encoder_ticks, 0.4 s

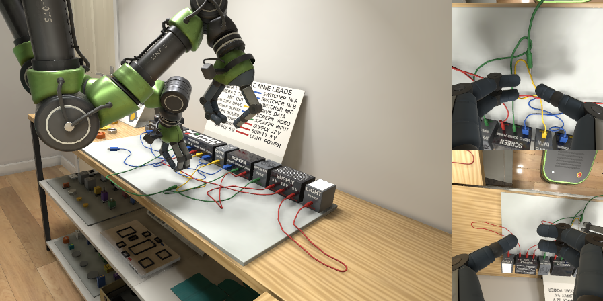R joints 16 -3 137 -37 -109 -138, 372 -372 276, -1 1 -100, -19 98 1, 25, tips 0 -22 130, 12 20 131, -12 21 131. L joints -49 16 78 -27 -110 -48, 432 -113 72, 11 -17 -98, 7 98 -16, 20, tips 0 19 129, 12 -18 131, -12 -18 131. Torso joints 775. Base. Camera -99 -831 447, 68 66 -33, 71 -70 7
2234,2015,3607,1626,804,482,25,0,-22,130,12,20,131,-12,21,131,1493,2233,2931,1736,792,1502,20,0,19,129,12,-18,131,-12,-18,131,775,0,0,2048

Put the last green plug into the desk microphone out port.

2234,2014,3607,1626,803,483,25,0,-22,130,12,20,131,-12,21,131,1466,2249,2899,1745,780,1540,20,0,19,129,12,-18,131,-12,-19,131,775,0,0,2048
